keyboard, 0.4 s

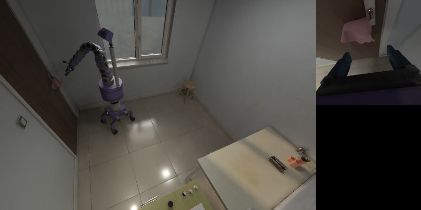R -1167 1011 1498, -66 70 -28, -39 0 92, 94. Base. Camera 2090, 7 71 70, 100 -10 0

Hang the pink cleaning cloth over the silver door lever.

esc
